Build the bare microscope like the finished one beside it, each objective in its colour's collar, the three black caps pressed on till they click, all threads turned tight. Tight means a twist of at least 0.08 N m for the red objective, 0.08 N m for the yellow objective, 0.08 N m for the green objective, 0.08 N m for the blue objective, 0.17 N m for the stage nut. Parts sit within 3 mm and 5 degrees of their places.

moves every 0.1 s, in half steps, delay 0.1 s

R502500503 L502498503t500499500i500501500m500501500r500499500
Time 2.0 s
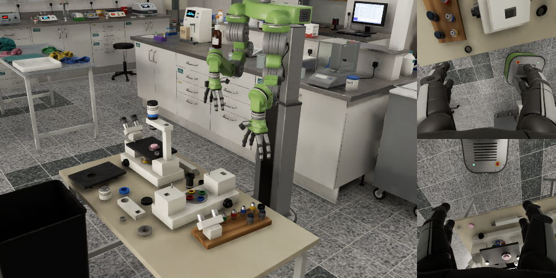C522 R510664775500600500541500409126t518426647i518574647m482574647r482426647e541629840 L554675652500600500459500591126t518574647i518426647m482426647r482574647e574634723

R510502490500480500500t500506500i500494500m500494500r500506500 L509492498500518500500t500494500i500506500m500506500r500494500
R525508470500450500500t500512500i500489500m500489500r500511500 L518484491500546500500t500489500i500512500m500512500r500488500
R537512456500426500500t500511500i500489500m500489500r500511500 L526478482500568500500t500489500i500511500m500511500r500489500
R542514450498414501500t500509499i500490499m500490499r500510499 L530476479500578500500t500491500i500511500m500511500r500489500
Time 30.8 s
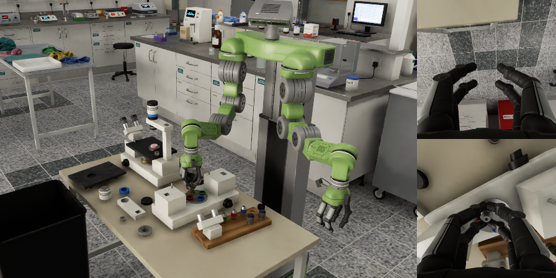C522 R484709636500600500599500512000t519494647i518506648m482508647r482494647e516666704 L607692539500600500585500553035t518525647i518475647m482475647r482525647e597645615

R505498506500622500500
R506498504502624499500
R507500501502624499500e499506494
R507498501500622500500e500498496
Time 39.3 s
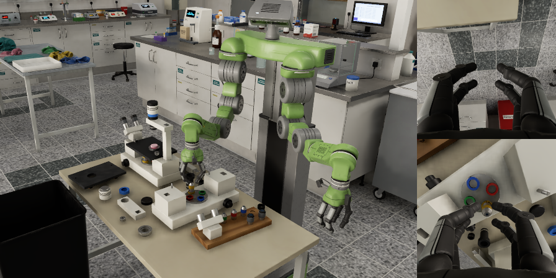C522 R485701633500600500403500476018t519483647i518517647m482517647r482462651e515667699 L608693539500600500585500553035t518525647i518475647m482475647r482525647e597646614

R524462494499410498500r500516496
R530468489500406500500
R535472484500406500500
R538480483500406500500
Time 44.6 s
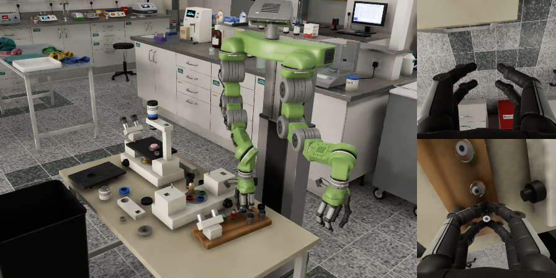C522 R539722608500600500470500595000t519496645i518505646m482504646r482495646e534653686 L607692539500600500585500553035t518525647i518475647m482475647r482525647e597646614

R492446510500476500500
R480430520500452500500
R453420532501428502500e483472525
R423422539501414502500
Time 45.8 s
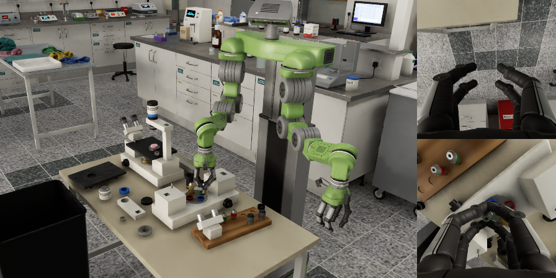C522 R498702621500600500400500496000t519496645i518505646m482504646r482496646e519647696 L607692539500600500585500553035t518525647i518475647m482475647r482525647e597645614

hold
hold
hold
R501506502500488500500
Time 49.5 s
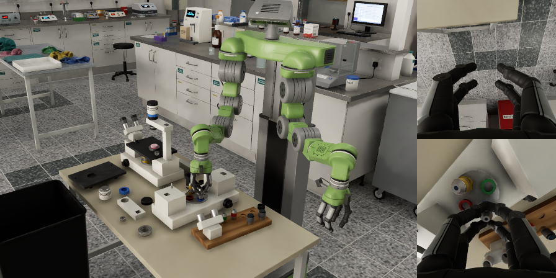C522 R494709623500600500599500489000t519496645i518505646m482505646r482496646e518665694 L607692539500600500585500553035t518525647i518475647m482475647r482525647e597645614

R502500504500620500500
R503500503500620500500
R503498503500620500500
R503498501500620500500
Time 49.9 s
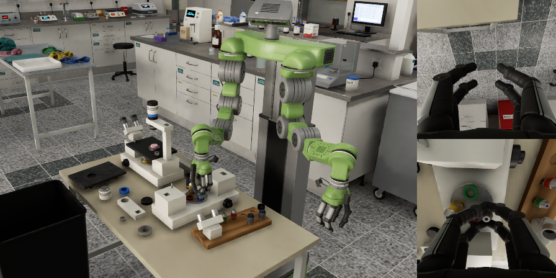C522 R494709622500600500558500418000t519496645i518505646m482505646r482496646e517669693 L607692539500600500585500553035t518525647i518475647m482475647r482525647e597645614

R503498501499620498500t499528480i500459467m500458466r500541466
R503498501499620498500t499529479i500458465m500457464r500542464e498506495
R503498501500620500500t500531477i500456462m500456462r500544462
R502498499500620500500t500531478
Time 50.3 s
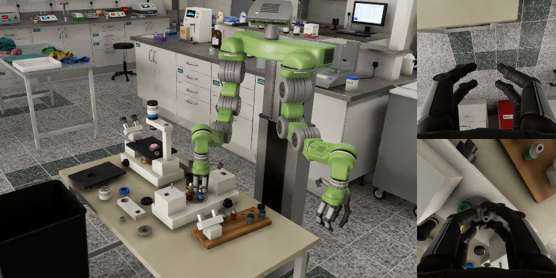C522 R494709622500600500476500403000t518496645i518505646m482505646r482496646e517671692 L607692539500600500585500553035t518525647i518475647m482475647r482525647e597645614

R502498499500612500500
R502498499499572498500i500456463
hold
hold
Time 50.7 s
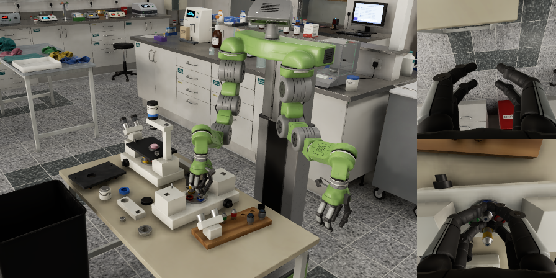C522 R494709622500600500418500443000t519496645i518505646m482505646r482496646e517673691 L607692539500600500585500553035t518525647i518475647m482475647r482525647e597645614

R504498500500500500500
hold
hold
R501494502500448500500t500530478m500456463r500544463
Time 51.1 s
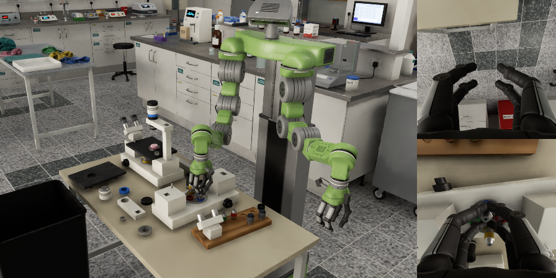C522 R494709622500600500416500445000t519496645i518505646m482505646r482496646e517673691 L607692539500600500585500553035t518525647i518475647m482475647r482525647e597645614

R500492504500398500500t500522485i500466475m500466475r500534475
R500492504500374500500t500503497i500490493m500490493r500510493
R500496504499374498500t500489501i500509500m500509500r500491500
R499498503499374498500t500489501i500511500m500511500r500489500
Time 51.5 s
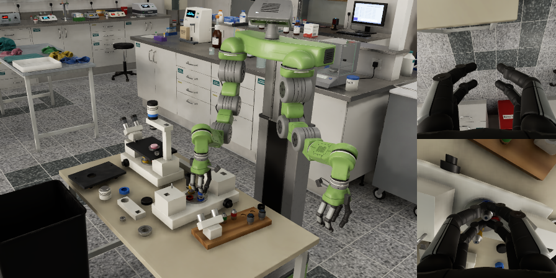C522 R494709622500600500457500409000t519495645i518505646m482505646r482495646e517671692 L608692539500600500585500553035t518525647i518475647m482475647r482525647e597645614

R499498503500374500500i500510501m500510501
R501498502500374500500i500506501
R501498502500374500500
R502500504500374500500
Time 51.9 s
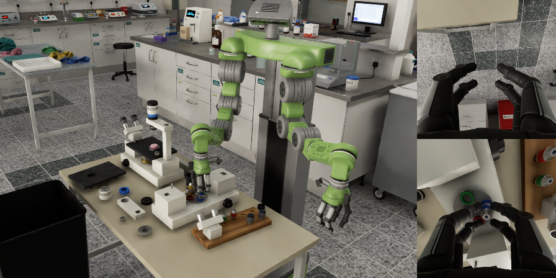C522 R494708622500600500544500410015t519484646i518515646m482515646r482485646e517668692 L607692539500600500585500553035t518525647i518475647m482475647r482525647e597645614

R502498504498374501500
R501498502498374501500
R499498503500374500500
R499500503500376500500
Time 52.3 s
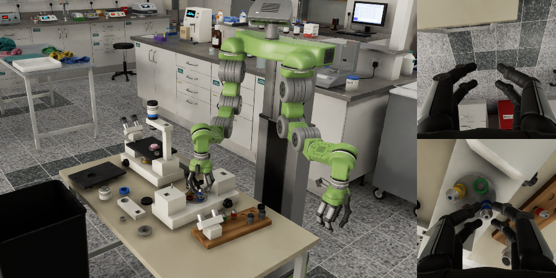C522 R494708622500600500598500478016t519484646i518516646m482516646r482484646e517665694 L607692539500600500585500553035t518525647i518475647m482475647r482525647e597645614

R501498502500376500500
R502498504500374500500
R501498502500374500500
R499500503498374501500
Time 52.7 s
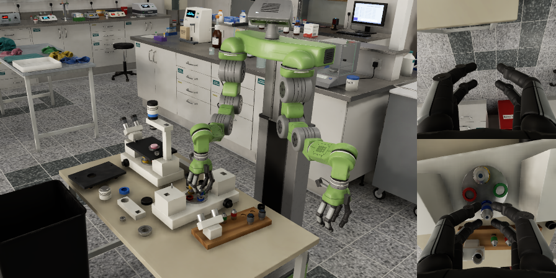C522 R494708622500600500579500562016t519484646i518516646m482516646r482484646e518661694 L607692539500600500585500553035t518525647i518475647m482475647r482525647e597645614

R501498502498374501500
R502498504500374500500
R502498504500376500500
R499500503500376500500
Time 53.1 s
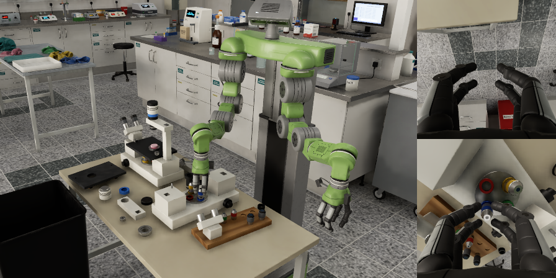C522 R494708622500600500501500600016t519484646i518516646m482516646r482484646e518657695 L607692539500600500585500553035t518525647i518475647m482475647r482525647e597645614

R499498503500374500500t500502500i500498500m500498500r500502500
R499498503500374500500t500504500i500496500m500495500r500504500
R501498502498374501500t500504500i500495500r500504500
R501502502499374498500t500504500i500495500m500495500r500504500
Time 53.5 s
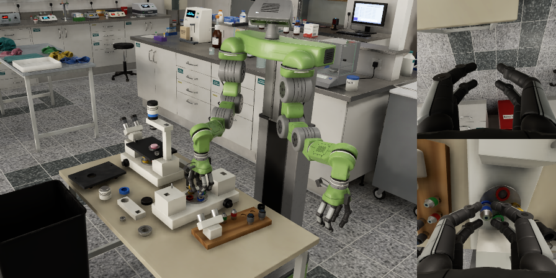C522 R494708622500600500423500564012t519486646i518515646m482514646r482485646e518653695 L607692539500600500585500553035t518525647i518475647m482475647r482525647e597645614

R502504504500382500500t500504500i500495500m500495500r500504500
R499502503500424500500t500504500i500495500m500495500r500504500
R501500502500478500500t500504500i500495500m500495500r500505500
R500498500498544501500t500504500i500495500m500496500r500505500
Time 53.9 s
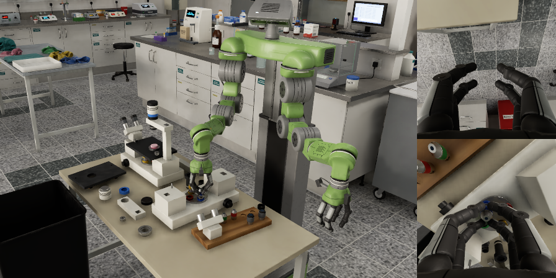C522 R494709622500600500400500493001t519491646i518509647m482508647r482490646e518651696 L607692539500600500585500553035t518525647i518475647m482475647r482525647e597645614

R499498498498592501500t500502500i500499500m500499500r500502500
R497498497500616500500t500506497i500490495m500490495r500509496
R495498498499622498500t500504498i500493497m500493497r500506497
R494498501500622500500r500505498
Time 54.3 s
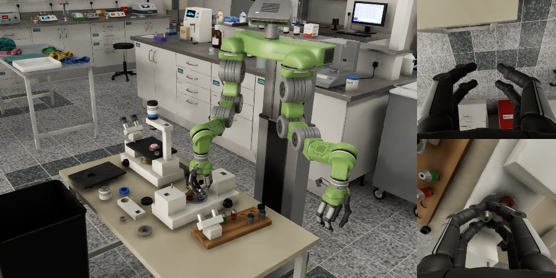C522 R494709622500600500409500542000t519494647i518506647m482507647r482493647e518653695 L607692539500600500585500553035t518525647i518475647m482475647r482525647e597645614

R494496501498622501500
R495498502499622503500
R494498505501622502500
R494498505500622500500
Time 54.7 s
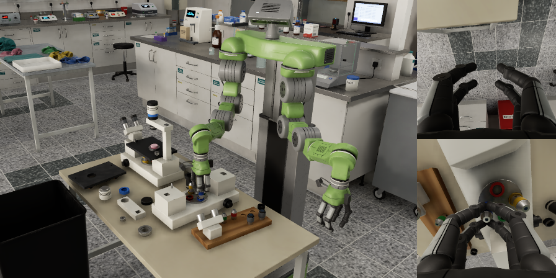C522 R494709622500600500473500596000t519494646i518506647m482507647r482493646e518657695 L608692539500600500585500553035t518525647i518475647m482475647r482525647e597645614

R494498507498622501500i500495498r500505498
R496498506500622500500t500503499
R499498507500624500500
R499498507501624502500
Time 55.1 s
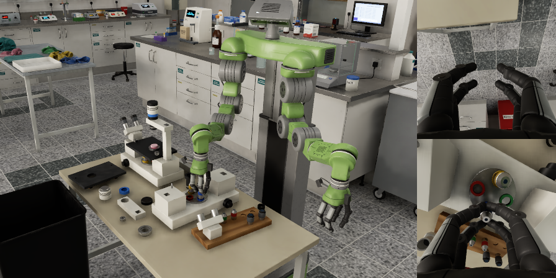C522 R494709623501600500555500583000t519494646i518506647m482507647r482493647e517662695 L608692539500600500585500553035t518525647i518475647m482475647r482525647e597645614

R500498509501622502500
R501498506500622500500
R502498505500622500500t500503498m500493497
R503498507500624500500
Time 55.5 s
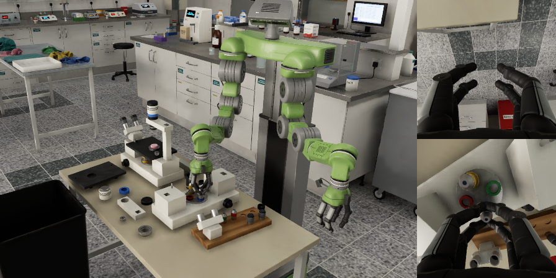C522 R494709623500600500599500512000t519494647i518506647m482507647r482493647e518666695 L607692539500600500585500553035t518525647i518475647m482475647r482525647e597645614

R504498505500624500500
R506498504499622498500t500502499
R505498502499622498500i500496498
R505498502500622500500
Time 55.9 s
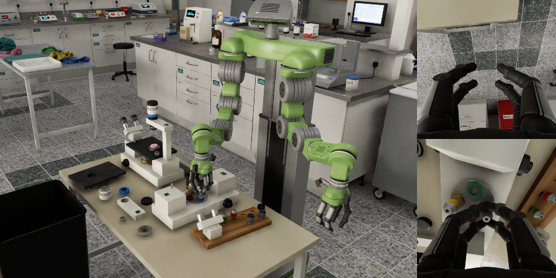C522 R495709623500600499573500432000t519493646i518506647m482507647r482493647e518669694 L607692539500600500585500553035t518525647i518475647m482475647r482525647e597645614

R504498500502622499500
R505498498499622498500
R504498498499624498500
R504498498500624500500
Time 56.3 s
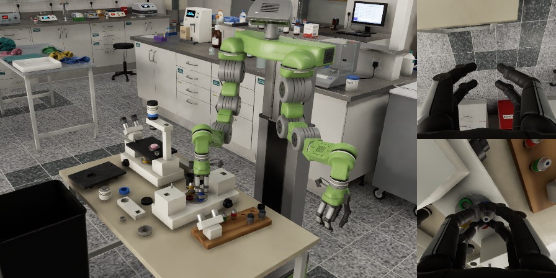C522 R495709622500600500496500400000t519493646i518506646m482507647r482493647e517672692 L607692539500600500585500553035t518525647i518475647m482475647r482525647e597645614

R504498498500622500500
R501498497500622500500
R501496497499614498500
R501496497499574498500
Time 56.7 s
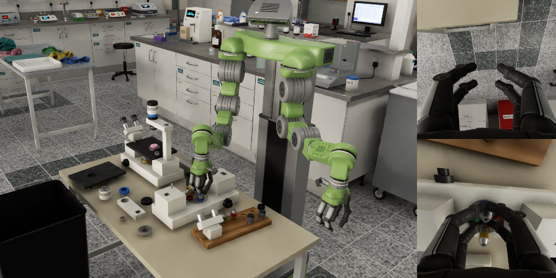C522 R494709622499600500421500438000t519493646i518506646m482507647r482493647e517674690 L607692539500600500585500553035t518525647i518475647m482475647r482525647e597645614

Re502482505
hold
R504496498498500501500
hold
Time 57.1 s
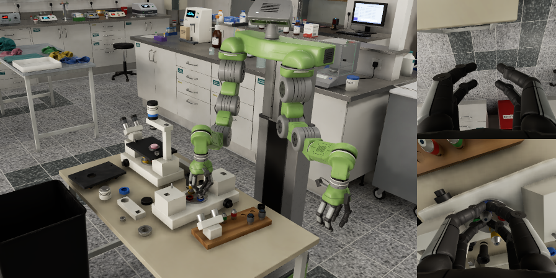C522 R494709622500600501406500467000t519493646i518506646m482506647r482493647e516674690 L607692539500600500585500553035t518525647i518475647m482475647r482525647e597645614

hold
R501494502499452498500
R501492506499406498500t500499499i500500499m500497498r500502498
R500492504500382500500t500493500i500507500m500505499r500496499
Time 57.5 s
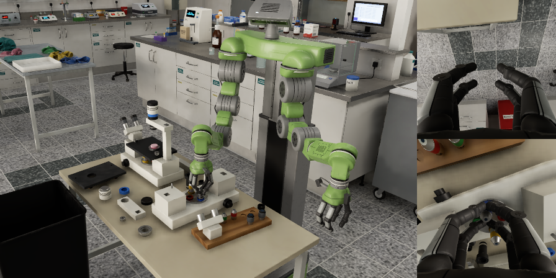C522 R494709622500600500409500458000t519493646i518506646m482506647r482493647e516674690 L607692539500600500585500553035t518525647i518475647m482475647r482525647e597645614

R500494504500380500500t500490500i500512500m500510500r500492500
R499498503500380500500r500492501
R500500504500382500500m500506501
R502500504500382500500i500502500
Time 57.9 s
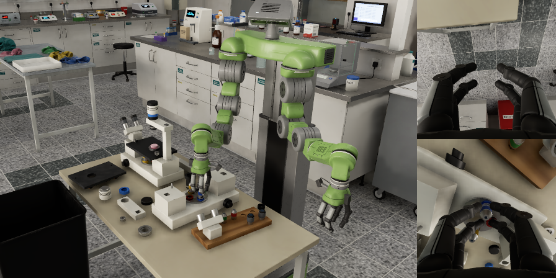C522 R494708622500600500461500408013t519485646i518514646m482512646r482488646e517672691 L608692539500600500585500553035t518525647i518475647m482475647r482525647e597645614

R501498502499382498500
R501498502500382500500m500501500
R499498503500382500500
R501498502500382500500t500501501i500499501
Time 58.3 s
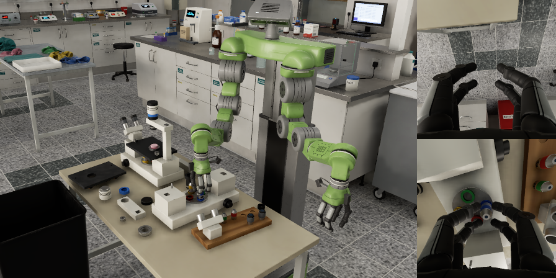C522 R494708622500600500551500414019t519483646i518517646m482516647r482484647e517669692 L607692539500600500585500553035t518525647i518475647m482475647r482525647e597645614

R499498503500382500500
R502498504498382501500t500501500i500499500
R502498504500382500500
R501498502500382500500
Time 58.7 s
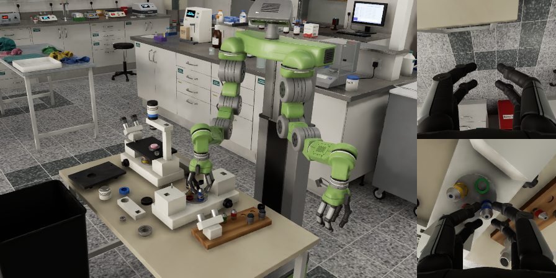C522 R494708622500600500598500481017t519484647i518517647m482516647r482484647e517666693 L607692539500600500585500553035t518525647i518475647m482475647r482525647e597645614

R499500503500382500500
R499500503500382500500
R501498502500382500500
R502498504500382500500
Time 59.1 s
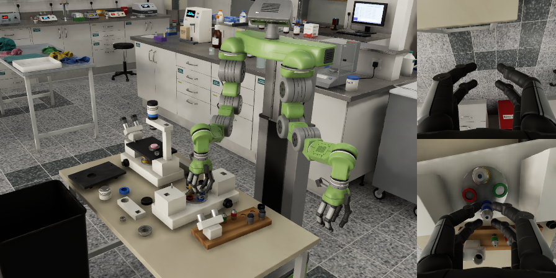C522 R494709622500600500580500560016t519484646i518516647m482516647r482484647e517663694 L607692539500600500585500553035t518525647i518475647m482475647r482525647e597645614

R501498502498382501500
R501498502500382500500
R501498502500382500500
R499498503499382498500
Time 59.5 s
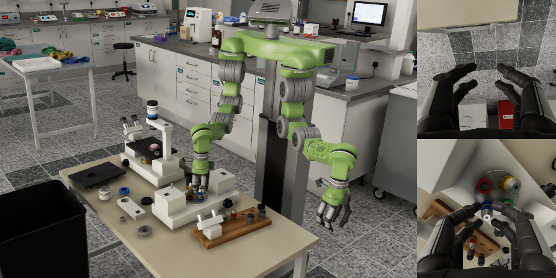C522 R494709622500600500509500600016t519484646i518516647m482516647r482484647e518659695 L607692539500600500585500553035t518525647i518475647m482475647r482525647e597645614

R499498503499382498500t500502500i500497500m500497500r500503500
R500498504500382500500t500504500i500495500m500495500r500506500
R502500504498384501500t500504500m500495500
R501502502498382501500t500504500i500495500m500495500r500506500
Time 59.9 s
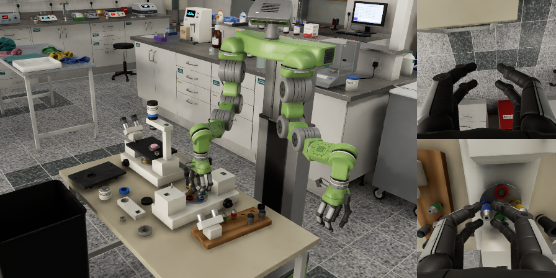C522 R494708622500600500432500573012t519486646i518514647m482514647r482487647e518656695 L607692539500600500585500553035t518525647i518475647m482475647r482525647e597645614

R501504502500390500500t500504500i500495500m500495500r500506500
R502504504500428500500t500504500i500495500m500495500r500506500
R499500503500478500500t500504500i500495500m500495500
R498498501500542500500t500504500i500496500m500496500r500503499
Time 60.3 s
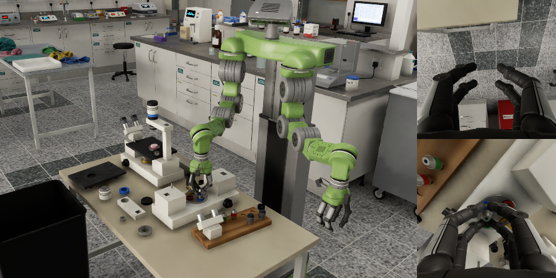C522 R494709622500600500401500511001t519491646i518508647m482508647r482493647e518653696 L607692539500600500585500553035t518525647i518475647m482475647r482525647e597645614

R497498497500592500500t500502499i500496498m500495498r500506497
R495498498500618500500t500510496i500485493m500484492r500516492
R495498498498622501500t500512494i500482491m500481490r500519490
R494498501498624501500t500504498i500493497m500491496r500508496
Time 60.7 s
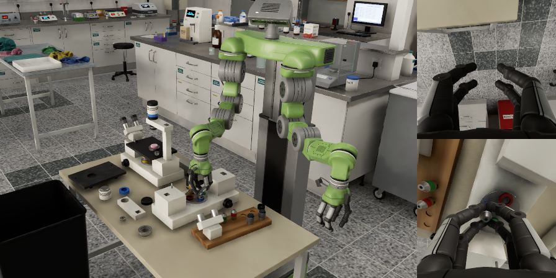C522 R494709622500600501418500557000t519493646i518505646m482507647r482495647e518655695 L607692539500600500585500553035t518525647i518475647m482475647r482525647e597645614

R492496501498624501500t500502499i500496498m500494497r500506497
R493496503500622500500r500505497
R494498505501622502500
R494496505501622502500
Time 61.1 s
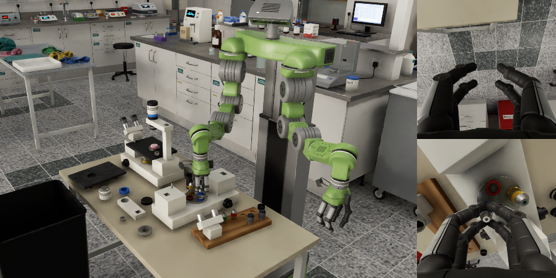C522 R494709622501600500490500600000t519493646i518506646m482507647r482495647e517660695 L608692539500600500585500553035t518525647i518475647m482475647r482525647e597645614

R496496506501624502500
R497496508498624501500t500502499i500496498m500494498
R499498507498624501500
R499498507500624500500
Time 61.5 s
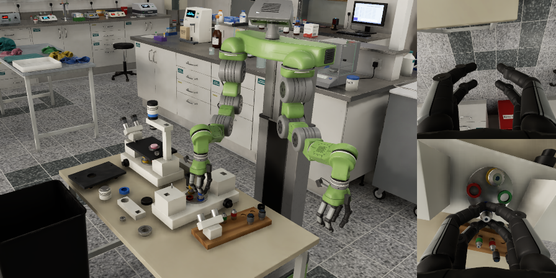C522 R494709623500600500569500572000t519493646i518506646m482507647r482494647e517664695 L608692539500600500585500553035t518525647i518475647m482475647r482525647e597645614

R501496506502624499500m500494497
R503498507500624500500
R503498507500622500500
R505498506500622500500
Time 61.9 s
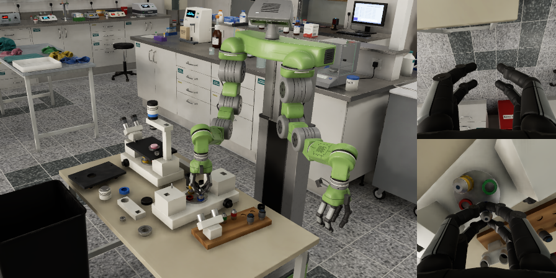C522 R494709623500600499600500494000t519493646i518506646m482507647r482494647e517668694 L607692539500600500585500553035t518525647i518475647m482475647r482525647e597645614

R506498504502624499500r500505498
R505498502502624499500
R505498502500622500500m500494498
R506496499500622500500
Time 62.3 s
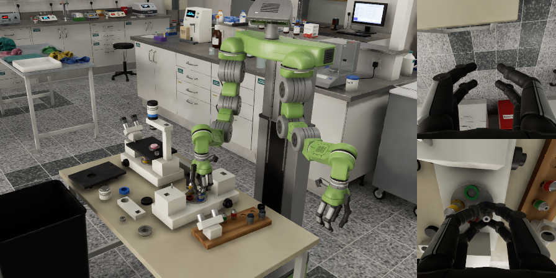C522 R495709623500600500560500420000t519493646i518506646m482507647r482494647e517671693 L607692539500600500585500553035t518525647i518475647m482475647r482525647e597645615

R506498499500622500500
R504498498499624498500
R504498498497624499500m500495497
R503496497500622500500
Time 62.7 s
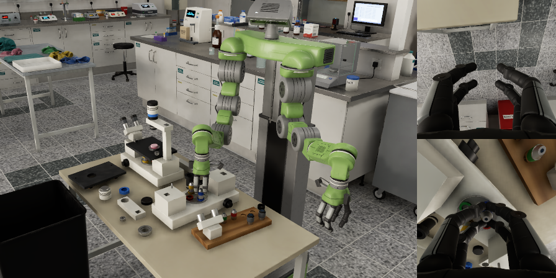C522 R495709622500600500479500402000t519493646i518506646m482507647r482494647e517673691 L607692539500600500585500553035t518525647i518475647m482475647r482525647e597645614

R503496497500622500500r500506497
R501498497499624498500
R501496497497614499500
R501496497498574501500r500506498
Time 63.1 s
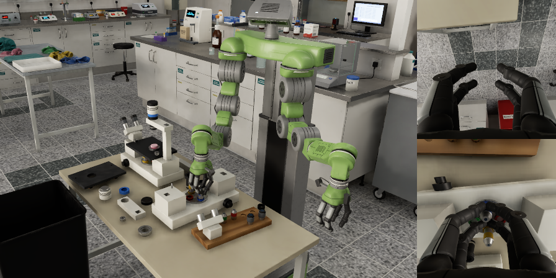C522 R494710622500600500412500453000t519493646i518506646m482507646r482495646e516675690 L607692539500600500585500553035t518525647i518475647m482475647r482525647e597645614

R503496497500530500500
Rm500495498e501486502
hold
hold
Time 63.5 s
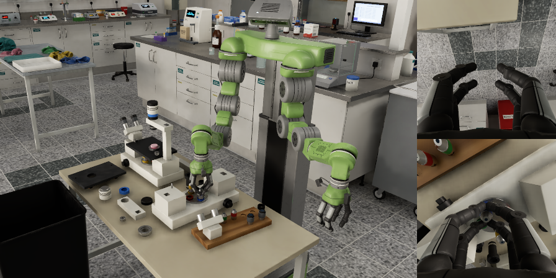C522 R494710622500600501401500484000t519493646i518506646m482508646r482495647e516674690 L607692539500600500585500553035t518525647i518475647m482475647r482525647e597645614

hold
R501494502497452499500t500502498i500497498r500505497
R500490504497404499500t500499499i500501499m500499499r500501499
R500492504498378501500t500493500i500507500m500506500r500493499
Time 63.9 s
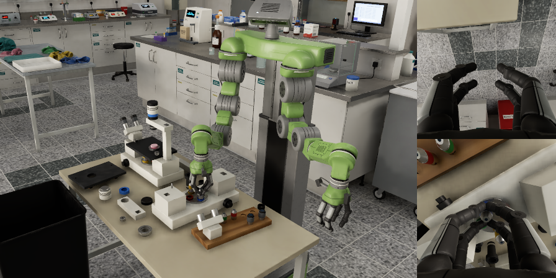C522 R494709622500600500404500473000t519493646i518506646m482507646r482494647e516674690 L607692539500600500585500553035t518525647i518475647m482475647r482525647e597645614

R499494503500376500500t500490501i500512501m500511501r500488500
R500498504500376500500m500510501r500489500
R500498504500376500500
R502498504500376500500t500499500i500502500m500502500r500498500
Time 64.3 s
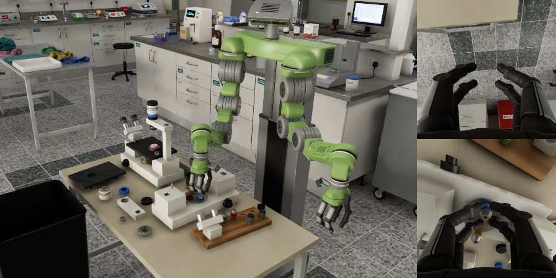C522 R494709622500600500458500409016t519483647i518515646m482516647r482484646e517671691 L608692539500600500585500553035t518525647i518475647m482475647r482525647e597645614

R501498502500376500500
R501498502500376500500t500501500i500499500m500499500r500501500
R501498502500378500500
R501498502500378500500r500501500
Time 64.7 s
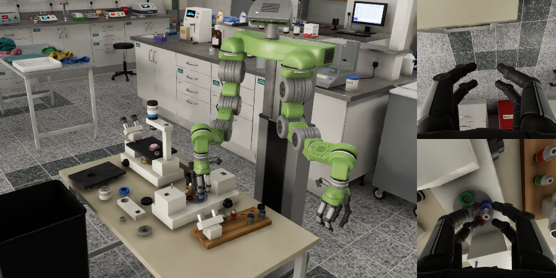C522 R494708622500600500543500410018t519483647i518517647m482518647r482482647e517668692 L607692539500600500585500553035t518525647i518475647m482475647r482525647e597645614

R499498503500378500500m500499500r500501500
R499500503500378500500r500501500
R501500502500378500500
R502498504500376500500
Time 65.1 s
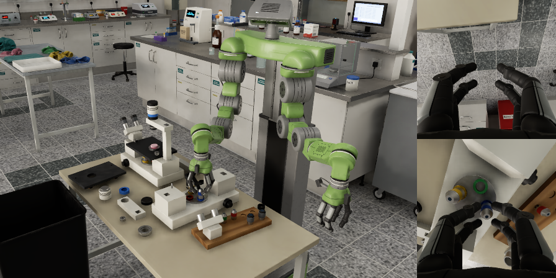C522 R494708622500600500597500474017t519483647i518517647m482517647r482483646e517665693 L607692539500600500585500553035t518525647i518475647m482475647r482525647e597645614

R502498504500376500500
R499498503500376500500
R499500503499378498500t500503500i500497500m500497500r500502500
R501498502499378498500t500505500i500495500m500494500r500505500
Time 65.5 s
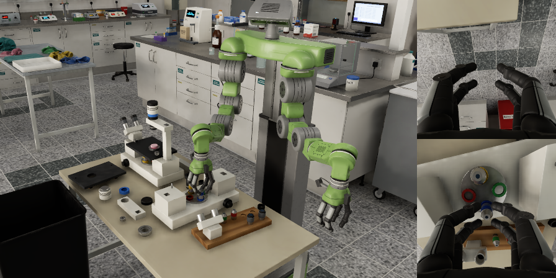C522 R494709622500600500582500558017t519483647i518517647m482516647r482483646e518662694 L607692539500600500585500553035t518525647i518475647m482475647r482525647e597645614

R502498504498378501500t500505500i500495500
R502500504498378501500t500505500i500495500m500494500r500505500
R499504503500386500500t500505500i500495500m500494500r500505500
R499504503500426500500t500505500i500495500m500494500r500505500
